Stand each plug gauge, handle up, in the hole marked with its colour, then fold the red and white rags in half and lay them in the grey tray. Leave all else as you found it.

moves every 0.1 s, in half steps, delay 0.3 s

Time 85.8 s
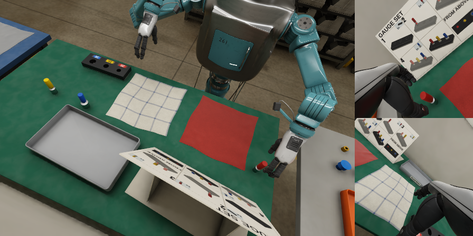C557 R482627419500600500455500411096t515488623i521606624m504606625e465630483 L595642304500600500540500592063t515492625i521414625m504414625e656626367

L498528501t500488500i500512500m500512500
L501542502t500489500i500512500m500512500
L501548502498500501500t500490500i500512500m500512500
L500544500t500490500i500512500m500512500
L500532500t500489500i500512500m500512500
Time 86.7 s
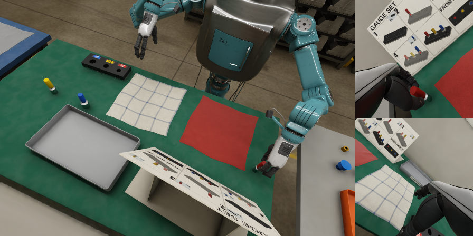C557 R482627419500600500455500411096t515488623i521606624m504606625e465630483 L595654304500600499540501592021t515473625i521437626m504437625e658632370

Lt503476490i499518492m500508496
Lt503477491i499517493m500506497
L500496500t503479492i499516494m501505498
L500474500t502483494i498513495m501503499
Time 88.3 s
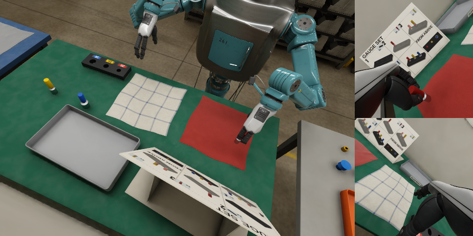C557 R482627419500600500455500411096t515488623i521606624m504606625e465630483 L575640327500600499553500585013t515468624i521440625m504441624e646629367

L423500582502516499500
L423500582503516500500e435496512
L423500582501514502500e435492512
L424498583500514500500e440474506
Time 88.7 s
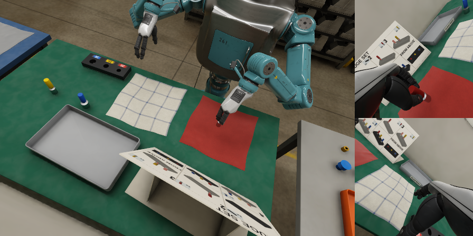C557 R482627419500600500455500411096t515488623i521606624m504606625e465630483 L558640345500600499561501579013t515468624i521440625m504441624e633631368

L424500583500516500500e447456498
L423498582501516502500e447442498
L425500581501514502500e445442505
L425504581501514502500e438460520
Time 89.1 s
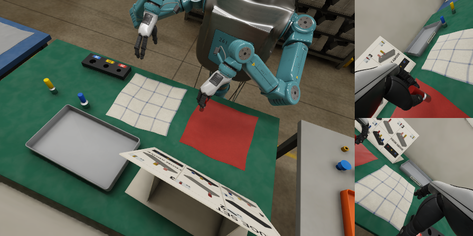C557 R482627419500600500455500411096t515488623i521606624m504606625e465630483 L542640362500600500569500572013t515468624i521440625m504441624e619629370

L428510578501514502500e434484532
L444516562501512502500e448498530
L461516542500508500500e467494519
L481510521e484494509
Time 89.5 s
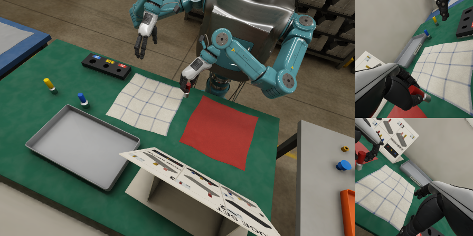C557 R482627419500600500455500411096t515488623i521606624m504606625e465630483 L524640382500600500578500563013t515468624i521440625m504441624e607618372

hold
hold
hold
L500498500
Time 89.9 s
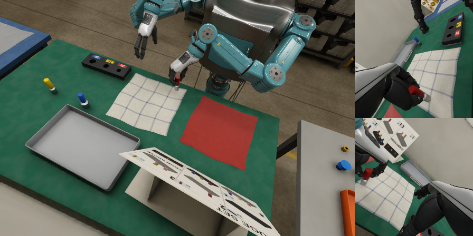C557 R482627419500600500455500411096t515488623i521606624m504606625e465630483 L515643392500600500581500558013t515468624i521440625m504441624e599616377

hold
B500495501
B500485503
B500473505
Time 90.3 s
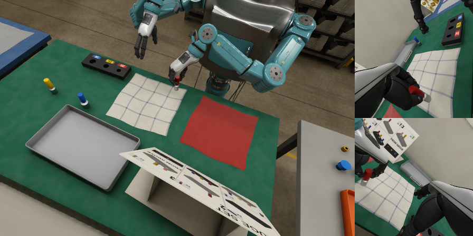C557 R482627419500600500455500411096t515488623i521606624m504606625e465630483 L515643392500600500581500558013t515468624i521440625m504441624e599617376

Lt503479493 B500463506
B501455508
B501448510
B501442511
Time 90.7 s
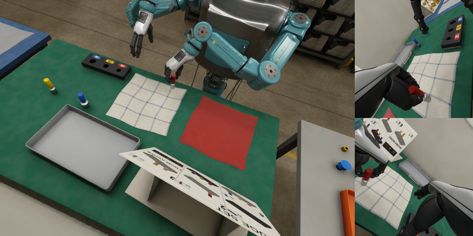C557 R475627421500600500456500410096t515488623i521606624m504606625e460630485 L509643395500600500581500559013t515468624i521440625m504441624e594617379

B500437511
Lt503480493m500504499 B500435512
B501435512
B501436512
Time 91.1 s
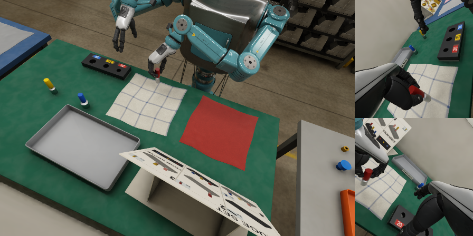C557 R456627428500600500458500409096t515488623i521606624m504606625e439630491 L490643402500600500579500562013t515468624i521440625m504442624e577617389

Lt503481493 B501438511
Lt503482494i499516494 B501443511
Lm501503499 B501449509
B500457508
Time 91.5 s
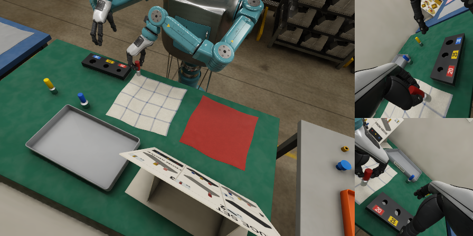C557 R435627434500600500461500408096t515488623i521606624m504606625e413630498 L470643410500600500577500564013t515468624i521440625m504442625e555617401

B500466506
B500476505
B500487503
hold
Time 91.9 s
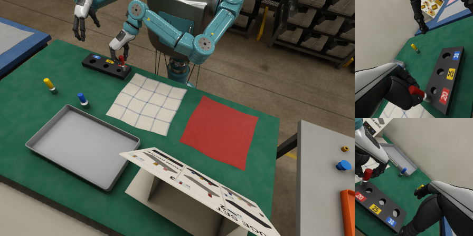C557 R415627440500600500464500407096t515488623i521606624m504606625e392630503 L451643417500600500575500566013t515468624i521440625m504441625e536617410

hold
hold
hold
hold
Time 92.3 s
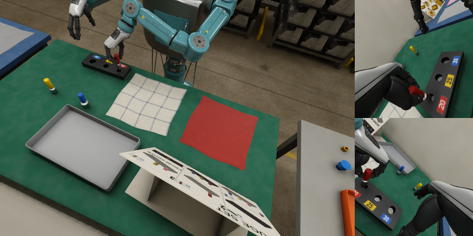C557 R410627441500600500465500406096t515488623i521606624m504606625e386630504 L446643418500600500574500567013t515468624i521440625m504441625e531617413

hold
L494506502497500502500
L487512507495500503500e496494501
L489514505e499488498
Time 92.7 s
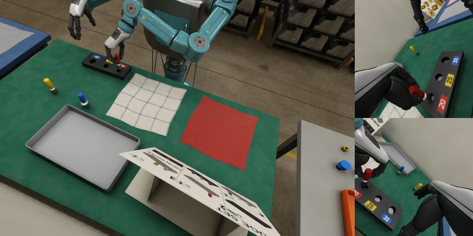C557 R410627441500600500465500406096t515488623i521606624m504606625e386630504 L446643418500600500574500567013t515468624i521440625m504441625e531617413

L496514501e502488496
L502518499e505494497
L502524499e507498495
L500528500e505496497
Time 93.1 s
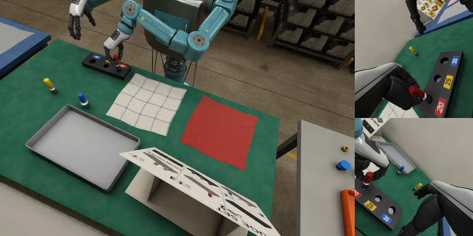C557 R410627441500600500465500406096t515488623i521606624m504606625e386630504 L444646419498600498574503567013t515468624i521440625m504441625e531616413

L500530500e503500498
L500518500
hold
hold
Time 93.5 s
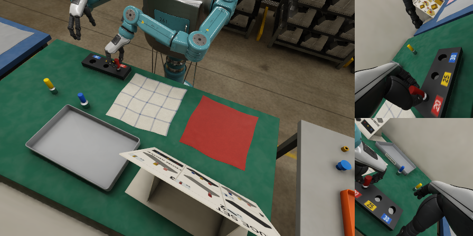C557 R410627441500600500465500406096t515488623i521606624m504606625e386630504 L444651419498600498574502567013t515468624i521440625m504441625e532615412

R489504481t500502501i500498501m500497500e496490501 Lt502487496i500512496m500502499
R477508457500502500500t500508501i500492501m500492500e491480501 L502500499t501496499i500504499m500501500
R464514432500504500500t500511501i500489501m500488500e489468498 L500498500t500501500i500499500m500499500
R458518417500504500500t500512500i500487500m500488500e491466487 L500492500t500501500i499499500
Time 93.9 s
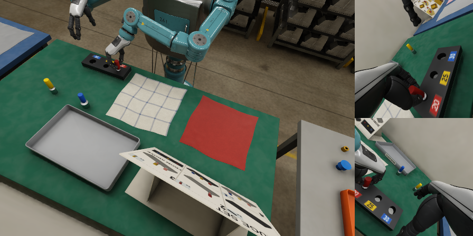C557 R410627441500600500465500406096t515488623i521606624m504606625e386630504 L444652419498600498574503567013t515468624i521440625m504441625e532615412

R452518409498504501500t500512500i500489500m500488500e502480469 L500476500t500501500i499498500m500498500
R450518406498504501500t500505500i500498500m500498500e513496453 L502456499t500502500i500498500m500497500e498462494
R450518406498504501500t500517500i500490500m500494500 L514436495500494500500t500505500i500494500m500493500e503440490
R450520406498506501500t500503500i500497500m500497500 L529430489500486500500t500511500i500489500m500488500e511444487
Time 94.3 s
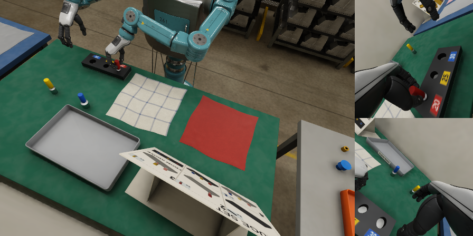C557 R402630426500600501462501407076t515501624i521591625m504593625e384624502 L444651419498600498574502567017t515471624i521438626m504440625e532615412

R451520404t500510500i500494500m500495500 L546450482500476500500t500514500i500485500m500484500
R453520406498504501500t500495500i500502500m500499500 L560478477502468499500t500517500i500483500m500483500
R452524409498504501500 L566490475502466499500m500487500
R456530414497504502500 L567492474502466499500e538482485
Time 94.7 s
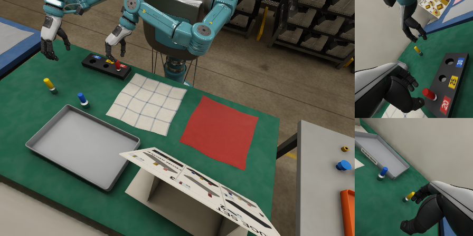C557 R391634406500600501459501409058t515512624i521584626m504587625e388623491 L448638417498600498569503572034t515478624i521429626m504430625e533605410

R467532433497504502500 L567492474502466499500t501502500e541460485
R477526455 L567492474502464499500e545448487
R488514477 L569492476503466498500e543446491
L564492476503468498500e538456495
